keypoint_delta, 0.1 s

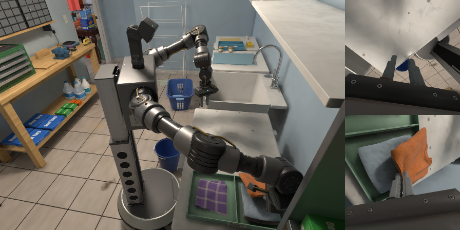R 343 752 469, 11 84 53, 14 -54 83, 4. L 170 698 1076, 1 100 0, -92 1 -39, 28. Base. Camera 1713, -3 58 81, 100 4 0

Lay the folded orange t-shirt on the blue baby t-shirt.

R499504496500498503499503495 L500500500
